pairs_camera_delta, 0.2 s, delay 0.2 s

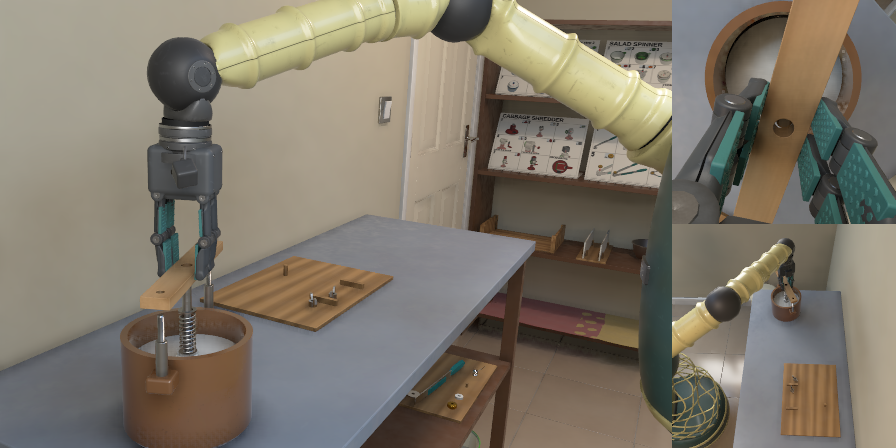R -191 46 835, -5 97 24, -100 -7 7, 34. Base. Camera 484, 4 -97 -24

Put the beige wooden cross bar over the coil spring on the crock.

position x=-1 y=+10 z=+3 grip=-33 | base forward=+0 left=+0 turn_left=+0.0
